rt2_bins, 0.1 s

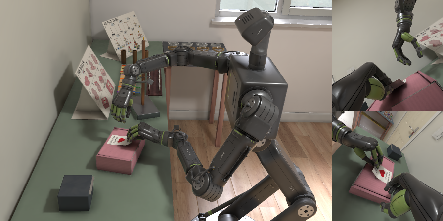R 548 -146 907, 0 0 -100, 36 93 0, 30, tips 15 24 124, 21 69 125, 4 69 125, -12 70 122, -27 72 109. L 510 -26 885, 80 -16 -57, -56 10 -82, 0, tips 15 -40 124, 22 -50 126, 4 -51 125, -12 -45 121, -27 -49 109. Base. Camera 379 1283 1755, -1 -87 -49, -100 -1 4

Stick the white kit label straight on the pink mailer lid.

0 129 134 127 128 128 130 174 128 128 128 128 128 128 128 128 128 128 128 128 128 128 128 126 127 128 128 128 130 254 128 128 128 128 128 128 128 128 128 128 128 128 128 128 128 128 128 128
